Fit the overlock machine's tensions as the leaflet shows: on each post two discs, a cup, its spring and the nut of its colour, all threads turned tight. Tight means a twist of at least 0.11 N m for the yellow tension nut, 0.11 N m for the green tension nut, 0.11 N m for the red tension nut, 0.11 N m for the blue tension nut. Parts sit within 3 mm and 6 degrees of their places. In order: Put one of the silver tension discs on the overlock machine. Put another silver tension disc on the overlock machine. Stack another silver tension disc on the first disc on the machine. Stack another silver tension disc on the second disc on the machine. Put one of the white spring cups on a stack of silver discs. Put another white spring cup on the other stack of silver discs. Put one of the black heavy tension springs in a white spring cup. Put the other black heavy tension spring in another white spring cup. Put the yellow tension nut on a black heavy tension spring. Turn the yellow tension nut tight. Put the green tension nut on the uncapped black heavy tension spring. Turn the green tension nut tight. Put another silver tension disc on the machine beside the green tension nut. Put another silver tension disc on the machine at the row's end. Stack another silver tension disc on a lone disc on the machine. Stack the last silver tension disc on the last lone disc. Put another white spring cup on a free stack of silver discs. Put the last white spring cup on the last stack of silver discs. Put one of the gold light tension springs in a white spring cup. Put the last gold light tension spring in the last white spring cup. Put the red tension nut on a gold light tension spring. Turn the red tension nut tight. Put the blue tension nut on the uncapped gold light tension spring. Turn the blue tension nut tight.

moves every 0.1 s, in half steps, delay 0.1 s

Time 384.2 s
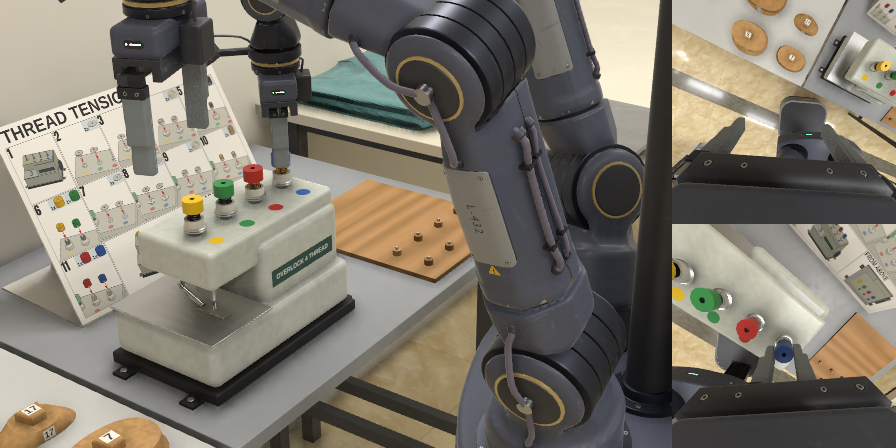C526 R476644603500600500519500598025e549563587 L458596497500600500528500596110e522563459

R503500499499612502500
R503500499498612499500
R503500499498612499500
R503500499498612499500
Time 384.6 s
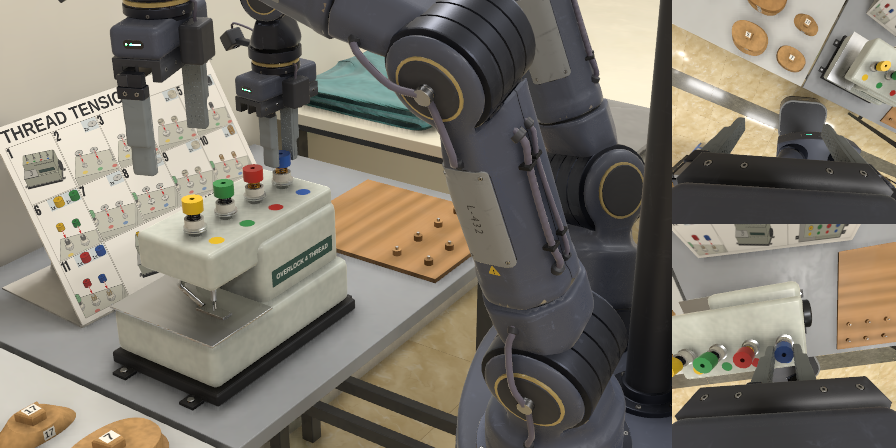C526 R476644603500600500585500553025e548562581 L458596497500600500528500596110e522563460

R503500499500610500500e486502463
R503500499500610500500
R503500499500612500500
R503500499500612500500
